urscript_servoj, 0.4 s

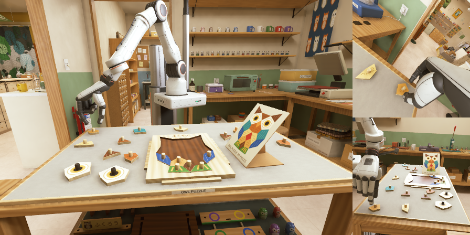R joints 63 25 115 -76 34 95, 252 -563 894, -1 -1 -100, -34 -94 2, 22, tips 22 36 177, 22 97 178, 9 62 105, -14 57 94, -30 55 84. Torso joints 545. Base. Camera 1107 -564 1119, -85 45 -27, 48 88 -1
servoj([1.0973, 0.4299, 2.0069, -1.3183, 0.5905, 1.6622])
rq_move(214)
set_thumb([0.022, 0.036, 0.177])
set_index([0.022, 0.097, 0.178])
set_middle([0.009, 0.062, 0.105])
set_ring([-0.014, 0.057, 0.094])
set_little([-0.030, 0.055, 0.084])
set_torso([0.545])
set_base([0.000, 0.000, 0.0000])

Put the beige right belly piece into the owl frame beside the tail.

servoj([1.0891, 0.4919, 1.9786, -1.3562, 0.5852, 1.7159])
rq_move(234)
set_thumb([0.022, 0.043, 0.177])
set_index([0.022, 0.088, 0.178])
set_middle([0.008, 0.062, 0.106])
set_base([0.000, 0.000, 0.0001])
